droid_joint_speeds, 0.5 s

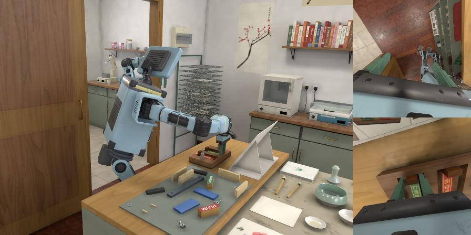R joints 97 50 -87 91 82 -84 96, 526 -306 54, 0 0 -100, -82 -57 0, 36. L joints 29 124 20 117 134 -97 33, 305 373 402, 0 0 -100, 0 -100 0, 110. Torso joints 462. Base. Camera -364 -1817 742, 33 91 -26, 94 -33 4

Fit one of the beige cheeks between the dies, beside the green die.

[0.11, 0.04, 0.08, 0.07, 0.08, -0.16, 0.02, 0.67, 0.00, 0.00, 0.00, 0.00, 0.00, 0.00, 0.00, 0.00, 0.000, 0.000, 0.000, 0.000]
